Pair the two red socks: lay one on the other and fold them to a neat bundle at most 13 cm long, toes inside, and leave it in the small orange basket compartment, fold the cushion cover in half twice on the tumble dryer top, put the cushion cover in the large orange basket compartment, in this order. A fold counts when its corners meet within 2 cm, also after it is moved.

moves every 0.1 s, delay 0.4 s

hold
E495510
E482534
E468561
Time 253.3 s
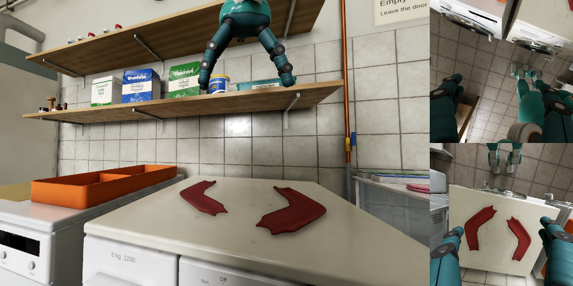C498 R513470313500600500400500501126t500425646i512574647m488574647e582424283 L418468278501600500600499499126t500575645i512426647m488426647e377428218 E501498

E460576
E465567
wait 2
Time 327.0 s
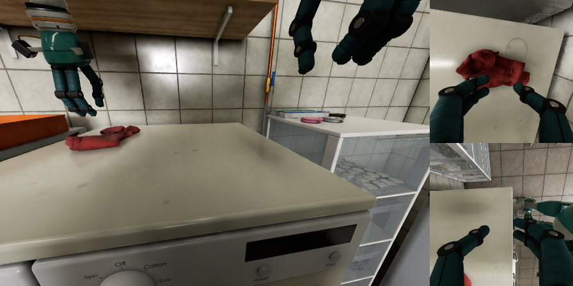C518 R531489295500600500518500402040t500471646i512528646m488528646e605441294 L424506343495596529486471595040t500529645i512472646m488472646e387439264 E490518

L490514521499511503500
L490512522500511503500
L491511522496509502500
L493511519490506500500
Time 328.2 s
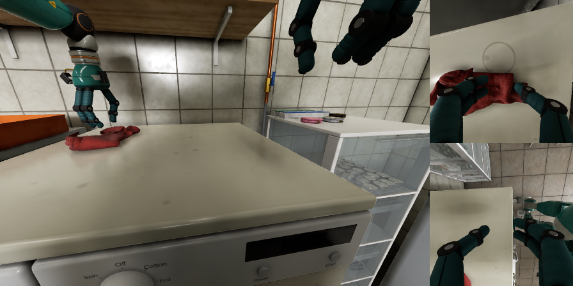C518 R531489295500600500518500402040t500471646i512528646m488528646e605441294 L417519359500600503512497599044t500531645i512470646m488470646e406454284 E490518

L500503500
hold
hold
L500500502t500496500i500504500m500503500
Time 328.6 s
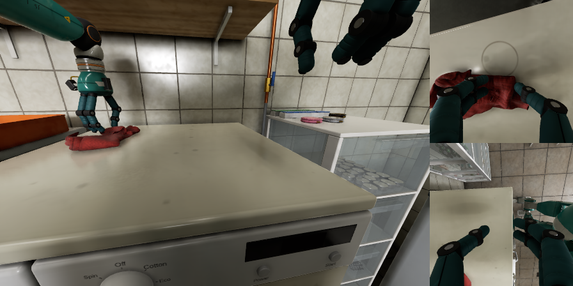C518 R531489295500600500518500402040t500471646i512528646m488528646e605440294 L417523359500600500512500599044t500531645i512470646m488470646e408457285 E490518

L501500503i500505500m500504500
L501500503t500496500
L500499504t500496500i500504500m500504500
L500500504t500496500i500504500m500504500
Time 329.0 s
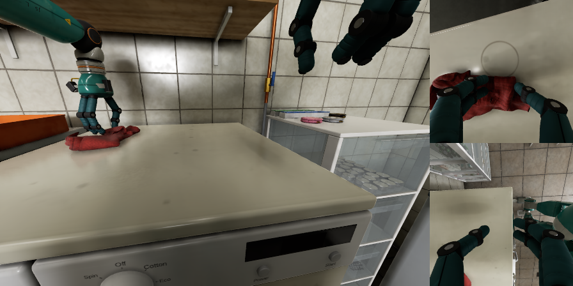C518 R531489295500600500518500402040t500471646i512528646m488528646e605441294 L417523360500600500512500599043t500530645i512471646m488470646e408457285 E490518

L501500504t500496500i500504500
L501500504t500496500i500504500m500504500
L500500503t500496500i500504500m500504500
L500500503t500496500i500504500
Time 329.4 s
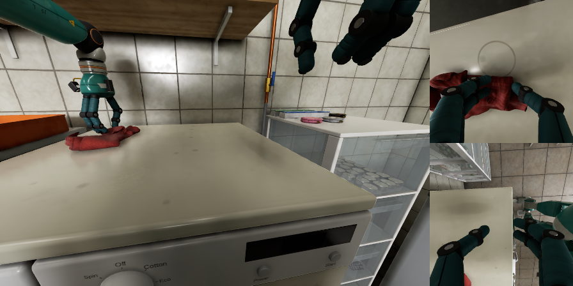C518 R531489295500600500518500402040t500471646i512528646m488528646e605441294 L417523361500600500512500599033t500525645i512476646m488475646e411458287 E490518

L500500504t500496500i500504500m500504500
L500500504t500496500i500504500m500504500
L501500504t500496500i500504500
L501500503501500500500t500496500i500504500m500504500
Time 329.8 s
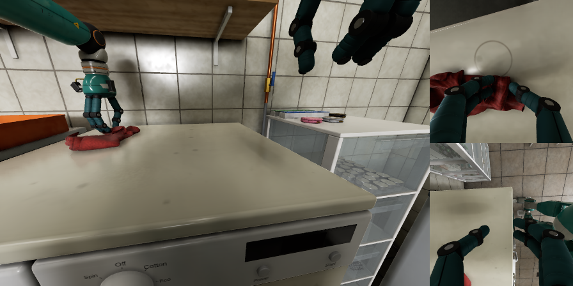C518 R531489295500600500518500402040t500471646i512528646m488528646e605441294 L418523363500600500512500599024t500520645i512481646m488479646e414459288 E490518

L500501503t500496500i500504500m500504500
L499500502t500496500i500504500
Lt500496500i500504500m500504500
Lt500496500i500504500m500504500
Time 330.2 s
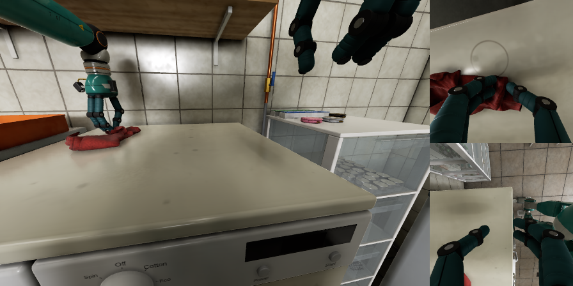C518 R531489295500600500518500402040t500471646i512528646m488528646e605441294 L418523364500600500512500599015t500516645i512485646m488483646e416460289 E490518

Lt500496500i500505500
L499498499501500500500t500496500i500505500m500504500
L497495498503499500500t500496500i500505500m500504500
L494490497506498501500t500496500i500505500m500504500
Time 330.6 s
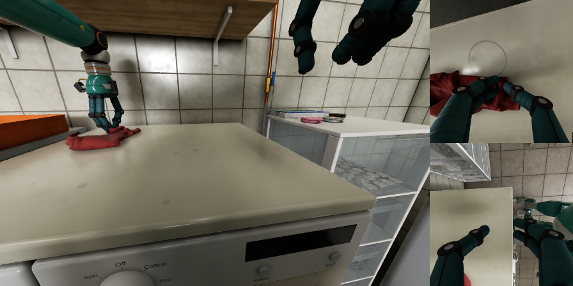C518 R531489295500600500518500402040t500471646i512528646m488528646e605441294 L418523365500600500512500599006t500511645i512489646m488487646e417460289 E490518

L492487495508498502500t500496500i500505500m500504500
L493488493510498501500t500496500i500505500m500504500
L495490494511498501500t500495500m500504500e471479478
L496491494512498501500t500496500m500504500e474481478
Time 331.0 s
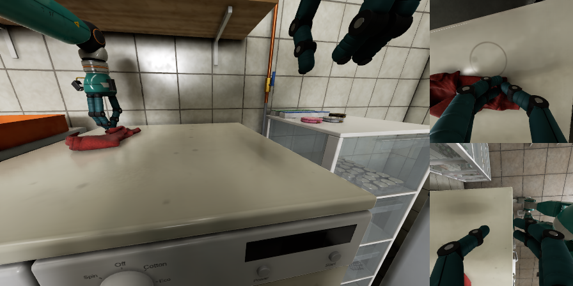C518 R531489295500600500518500402040t500471646i512528646m488528646e605441294 L416521364499600505510495599000t500506645i512495647m488491646e410457286 E490518

L496490493512498502500m500505500e475486478
L493486491513497502500t500499499i500501499m500503500
L491484488514497501500t500501499i500500499m500501500
L492481488511497500500
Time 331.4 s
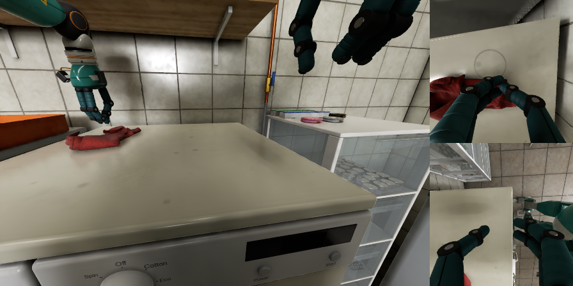C518 R531489295500600500518500402040t500471646i512528646m488528646e605440294 L414516362496598522508479597000t500504646i512496648m488494647e397448277 E490518

L493483489506497499500m500500499
L495488492504497500500t500499499
L496493495503498500500i500501499m500501499
L498497498502500500500t500498499
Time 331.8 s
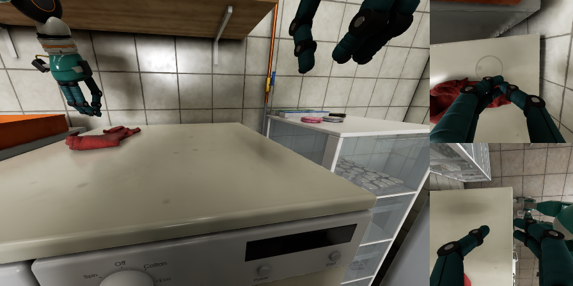C518 R531489295500600500518500402040t500471646i512528646m488528646e605440294 L410509358493591540504460592000t500506646i512496647m488495647e387442266 E490518

L500499500501500500500t500498499i500502499m500502499
L500500500t500497499
hold
hold
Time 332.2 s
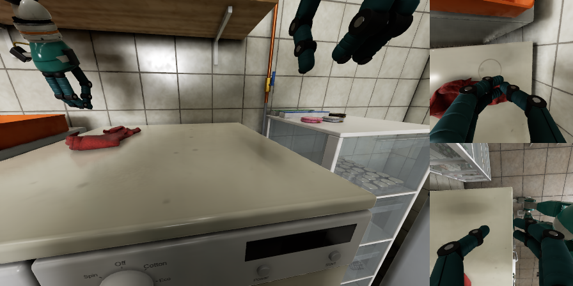C518 R531489295500600500518500402040t500471646i512528646m488528646e605440294 L408505356492589545502455590000t500506646i512496647m488495647e383441261 E490518

Lt500498499
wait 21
L502502499498501500500i500501499
L504505499495502499500t500505500i500495500m500495500
L507514498490503499500t500517501i500484501m500483501
L510521496487503499500t500523500i500482500m500478500
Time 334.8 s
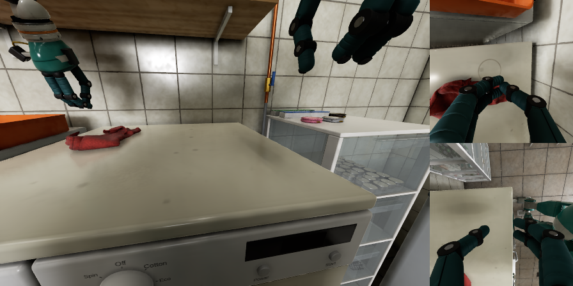C518 R531489295500600500518500402040t500471646i512528646m488528646e605440294 L408505356492589545501455589000t500505645i512496647m488496646e383441261 E490518

L511516496490504500500t500521500i500479500m500479500
L510507496494504501500
L508503496496503501500
L505503497497502500500
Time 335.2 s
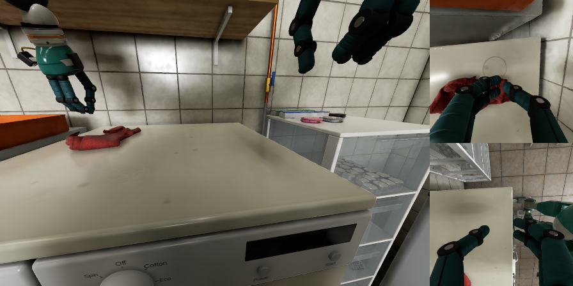C518 R531489295500600500518500402040t500471646i512528646m488528646e605440294 L411511354495594533504468595017t500518646i512485647m488484647e387443266 E490518

hold
hold
L500500500
hold
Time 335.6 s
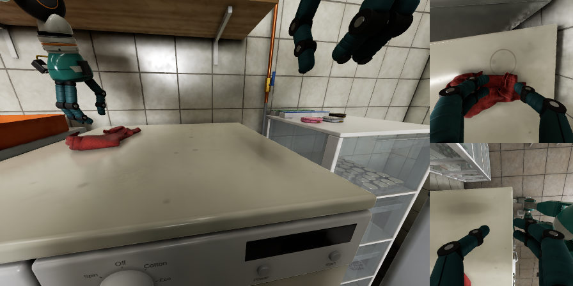C518 R531489295500600500518500402040t500471646i512528646m488528646e605440294 L415513353495596526509475596043t500531646i512471647m488471647e389444269 E490518

Lt500501500i500498500m500499500
L501501503498500500500
L501502506495500499500i500499500
L502504511491501499500m500499500
L503506516488502499500
L505508518487502498500
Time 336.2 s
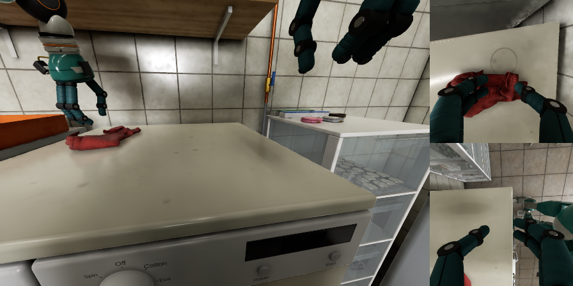C518 R531489295500600500518500402040t500471646i512528646m488528646e605440294 L415513353495597525509476597045t500531646i512469647m488470647e390444270 E490518

L504511516488501498500
L503515513491501499500
L501518509494501499500
L500518505497500500500
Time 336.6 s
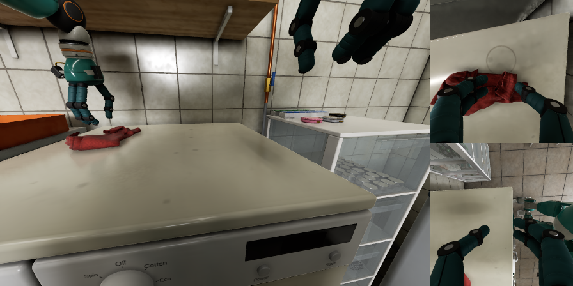C518 R531489295500600500518500402040t500471646i512528646m488528646e605440294 L417516359498600508511492599046t500532646i512469647m488469647e402450280 E490518

L499515502
L499511500
L499506500
hold
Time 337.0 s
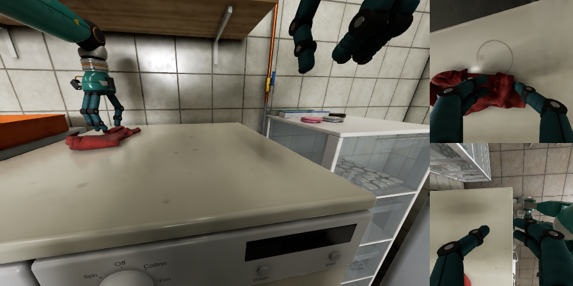C518 R531489295500600500518500402040t500471646i512528646m488528646e605440294 L418523362500600497512503599046t500532646i512469647m488469647e415459289 E490518

hold
L499502499t500495500i500506500m500505501
L499502497
L499501496t500494500i500506500
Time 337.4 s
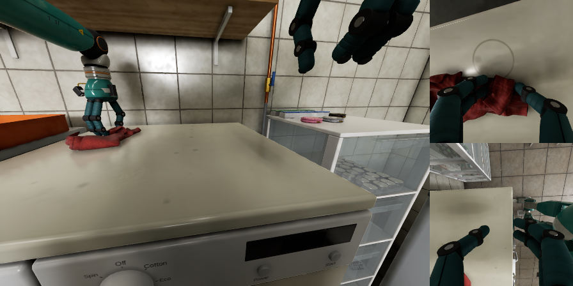C518 R531489295500600500518500402040t500471646i512528646m488528646e605440294 L418526362500600497512503599046t500532646i512469647m488469646e415461289 E490518

L499502496t500494500i500506500m500505500
L499502497t500494500i500506500m500505500
L499502497t500494500i500506500m500505500
L499501497t500494500i500506500
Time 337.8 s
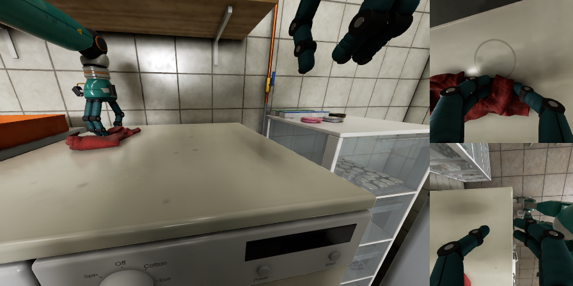C518 R531489295500600500518500402040t500471646i512528646m488528646e605441294 L418526361500600497512503599036t500527646i512474647m488474647e413460288 E490518

L499501496t500494500i500506500m500504501
L499501496t500494500i500506500m500504501
L500501497t500494500i500506500m500504501
L499501497t500494500i500506500m500504501
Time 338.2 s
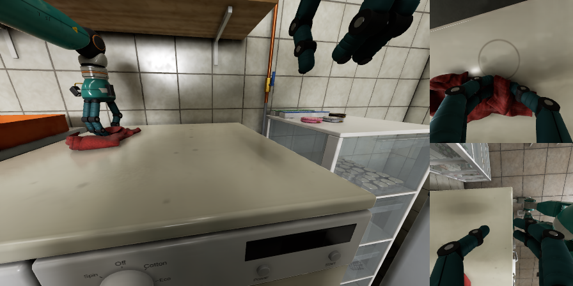C518 R531489295500600500518500402040t500471646i512528646m488528646e605441294 L417526359500600497512503599023t500520646i512481647m488480646e410459287 E490518

L499501496t500494500i500506500m500504501
L500502496t500494499i500506499m500504500
L499502497t500494499i500507499m500504500
L499501498t500494500m500504501
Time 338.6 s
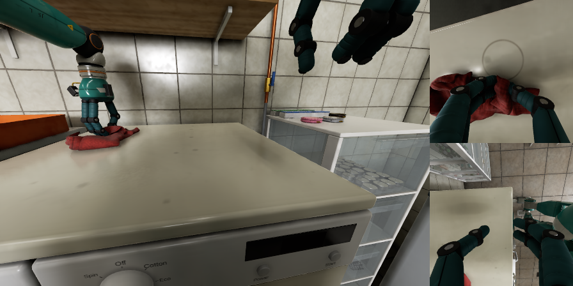C518 R531489295500600500518500402040t500471646i512528646m488528646e605440294 L417526358500600497512503599010t500513646i512487647m488486646e408458285 E490518

Lt500497500i500506500
Lt500499499i500507499m500504500
Li500508499m500506500
L499501500i500508498
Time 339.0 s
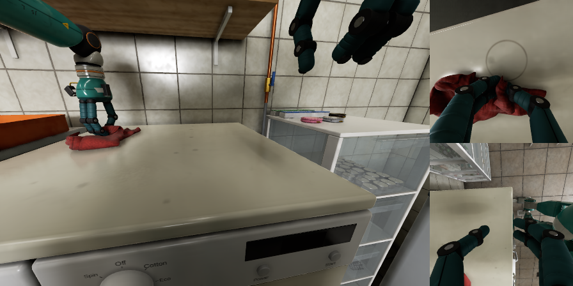C518 R531489295500600500518500402040t500471646i512528646m488528646e605440294 L417526357500600498512502599002t500510646i512491647m488491646e406457284 E490518

L499498500502500500500m500506500
L498493500504499500500t500490496i500508496m500505497
L497489499505498501500t500479490i500516492m500513493e490485492
L497486498506498501500t500470483i500523487m500520488e488484490
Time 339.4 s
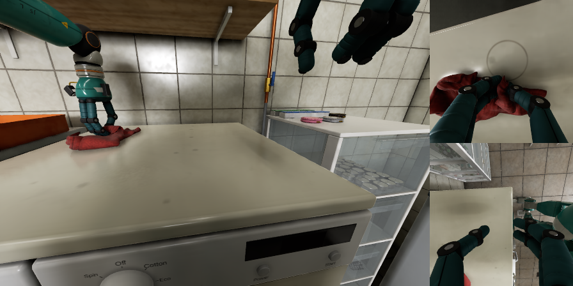C518 R531489295500600500518500402040t500471646i512528646m488528646e605440294 L417526356500600498512502599001t500512647i512494648m488494647e406457284 E490518

L496484498507498501500t500469481i500525486m500521488
L494484497511498501500
L494483495516498502500i500524486
L494482492516497502500
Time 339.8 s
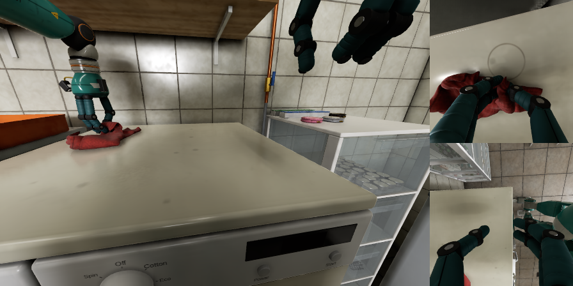C518 R531489295500600500518500402040t500471646i512528646m488528646e605440294 L416522356499600505510495599000t500511646i512496648m488495646e401452280 E490518

L493481491513497501500
L493483492510497500500
L494485493508497500500
L495488494507498501500t500471483
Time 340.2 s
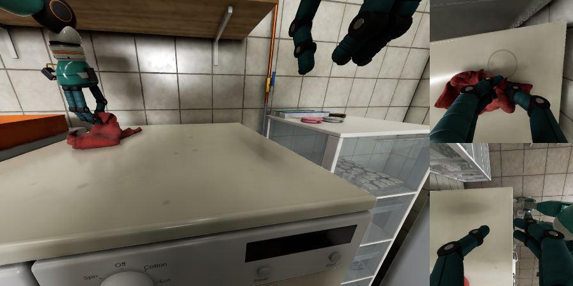C518 R531490295500600500518500402040t500471646i512528646m488528646e606441294 L413514355495597525507475597000t500510646i512496647m488496646e390444270 E490518

L497492496505499501500
hold
hold
L500500500500500500500
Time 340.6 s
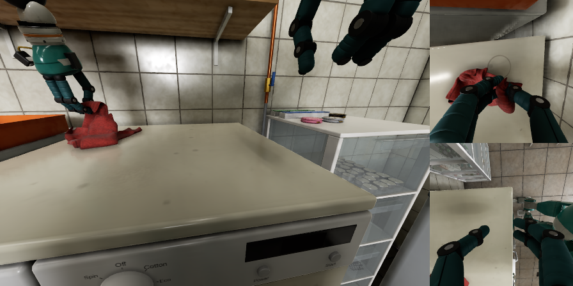C518 R531490295500600500518500402040t500471646i512528646m488528646e605441294 L410507352493592538503462592000t500510646i512496647m488496646e384441261 E490518

hold
hold
hold
L499496499501499500500
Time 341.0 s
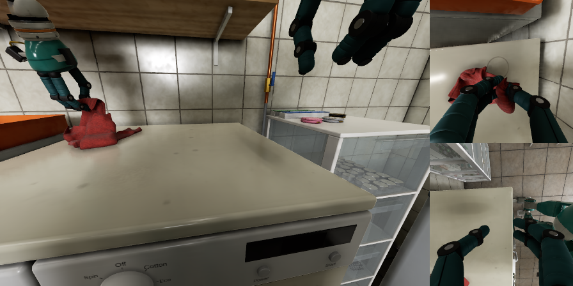C518 R531490295500600500518500402040t500471646i512528646m488528646e605441294 L410507351493592540503460592000t500510646i512496647m488496646e383440260 E490518

L498490497502499500500
L496481494504499500500
L496474491505498500500
L496470489505497499500e493488481
L498469486505497499500
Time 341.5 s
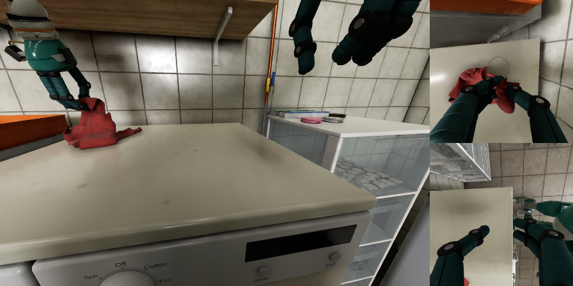C518 R531490295500600500518500402040t500471646i512528646m488528646e605441294 L410505351492591541502459591000t500510646i512496647m488496646e382440259 E490518

L503468482504498499500
L508468478503498499500
L511469476502497499500
L513469475501497499500
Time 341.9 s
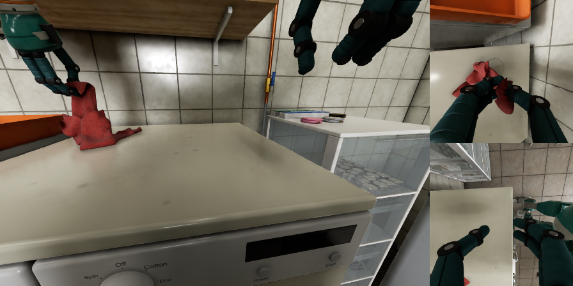C518 R531489295500600500518500402040t500471646i512528646m488528646e605441294 L408493347492588547499453588000t500510646i512496647m488496646e379435251 E490518

L515469474501498499500
L515470473501498499500
L517472473499498499500e502488489
L520473474497498499500
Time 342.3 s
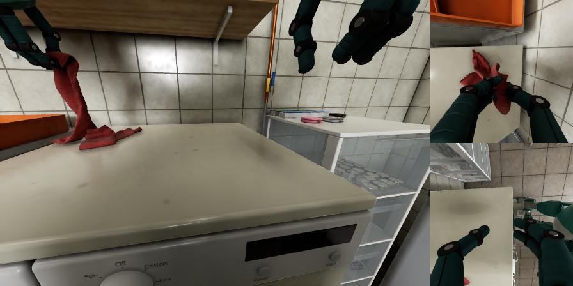C518 R531489295500600500518500402040t500471646i512528646m488528646e605440294 L412479337491586551495449586000t500510646i512496647m488496646e377432243 E490518

L523475474496499499500
L523477473496499499500e504492501
L523477473496499498500e505492502
L523477473495499498500e507492505
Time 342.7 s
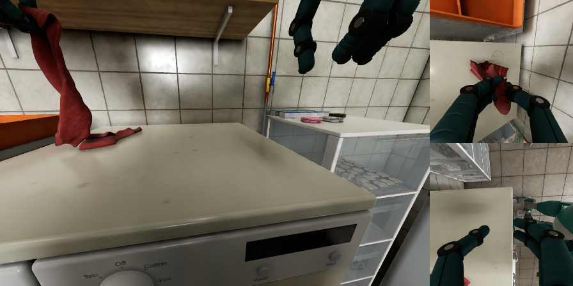C518 R531489295500600500518500402040t500471646i512528646m488528646e605440294 L419466326491586551492448585000t500510646i512496647m488496646e377427238 E490518

L524479474495499499500e509492508
L524481476495499499500
L523485479495500499500
L520489482496500499500
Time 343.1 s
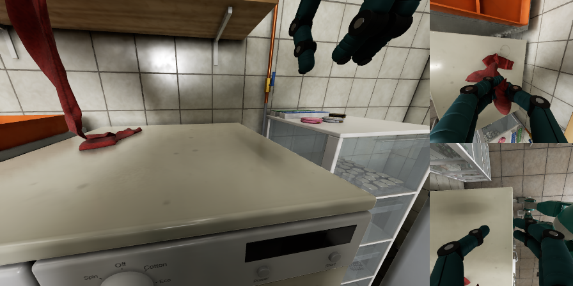C518 R531490295500600500518500402040t500471646i512528646m488528646e605441294 L429455313492589546489454588000t500510646i512496647m488496646e380423239 E490518

L515494487497500499500
L510497492
L505499496499500500500
L501500499499500500500
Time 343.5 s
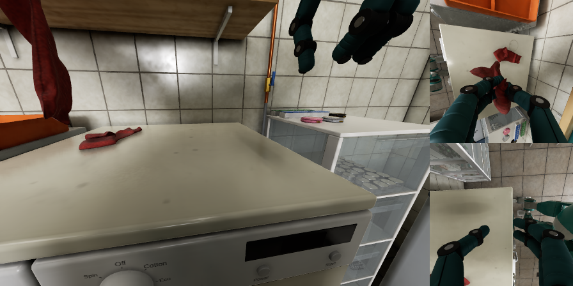C518 R531489295500600500518500402040t500471646i512528646m488528646e605440294 L440447303493592539487460591000t500509646i512496647m488496646e384418242 E490518

hold
hold
L500500500
hold
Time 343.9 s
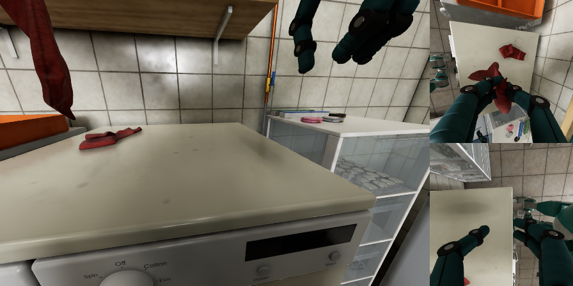C518 R531489295500600500518500402040t500471646i512528646m488528646e605440294 L443446300493593537487462592000t500509646i512496647m488496646e385417242 E490518

hold
hold
hold
hold
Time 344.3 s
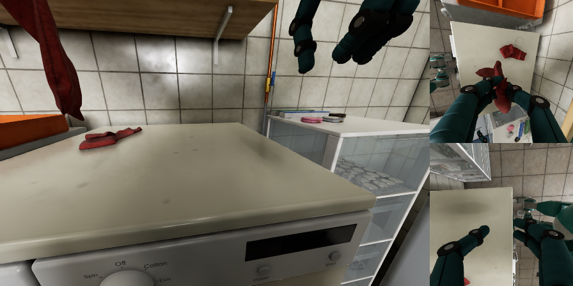C518 R531489295500600500518500402040t500471646i512528646m488528646e605440294 L443446300493593537487463592000t500509646i512496647m488496646e385417242 E490518

hold
hold
hold
hold
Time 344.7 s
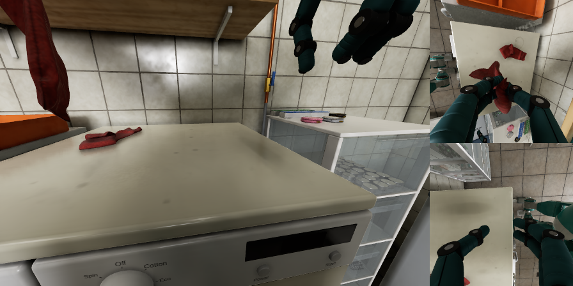C518 R531489295500600500518500402040t500471646i512528646m488528646e605440294 L443446300493593537487463592000t500509646i512496647m488496646e385417242 E490518

hold
hold
hold
hold
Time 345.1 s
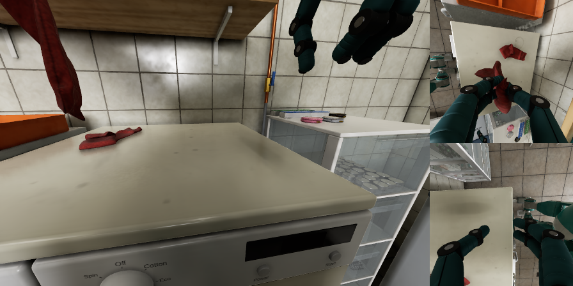C518 R531489295500600500518500402040t500471646i512528646m488528646e605440294 L443446300493593537487463592000t500509646i512496647m488496646e385417242 E490518

hold
hold
hold
hold
